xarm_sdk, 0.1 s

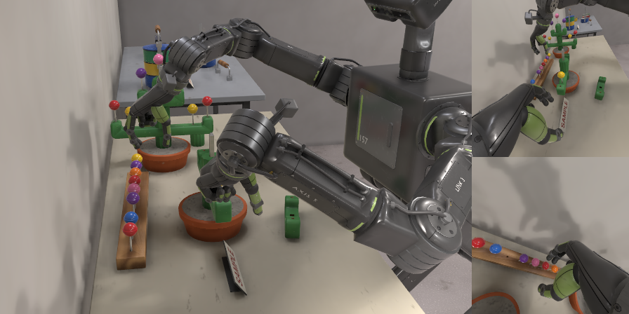R 586 -179 210, -8 -2 -100, 90 -44 -7, 52, tips 15 14 125, 24 80 126, 7 80 125, -10 40 66, -21 39 60. L 490 179 221, -37 -17 -91, -40 91 -1, 58, tips 15 -10 125, 24 -84 126, 6 -83 125, -10 -40 66, -21 -40 59. Base. Camera 755 917 640, -30 -87 -40, -95 32 0
right.set_servo_cartesian([585.7, -178.5, 209.5, -176.2, 3.4, 64.2])
right.set_gripper_position(457)
right.move_thumb(15.3, 13.5, 124.9)
right.move_index(23.8, 80.0, 126.0)
right.move_middle(6.6, 80.4, 125.5)
right.move_ring(-10.0, 39.9, 66.0)
right.move_little(-21.0, 39.5, 59.7)
left.set_servo_cartesian([490.0, 178.9, 220.8, -179.4, -24.2, -156.5])
left.set_gripper_position(515)
left.move_thumb(14.6, -10.3, 124.8)
left.move_index(23.6, -83.7, 125.6)
left.move_middle(6.1, -83.3, 125.4)
left.move_ring(-9.6, -40.1, 65.9)
left.move_little(-21.0, -39.5, 59.3)
base.move(0.0, 0.0, 0.0)

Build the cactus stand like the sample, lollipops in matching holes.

right.set_servo_cartesian([598.1, -225.9, 203.8, -177.4, 2.6, 59.8])
right.set_gripper_position(461)
right.move_thumb(15.4, 13.2, 124.9)
right.move_index(23.8, 80.2, 126.0)
right.move_ring(-10.1, 39.8, 65.2)
right.move_little(-21.6, 39.5, 59.0)
left.set_servo_cartesian([490.0, 178.9, 221.0, -179.4, -24.2, -156.5])
left.set_gripper_position(514)
left.move_thumb(14.6, -10.5, 124.8)
left.move_index(23.6, -83.8, 125.6)
left.move_middle(6.0, -83.9, 125.4)
left.move_ring(-9.7, -40.0, 65.9)
left.move_little(-20.7, -39.7, 59.3)
base.move(-0.1, 0.0, 0.0)
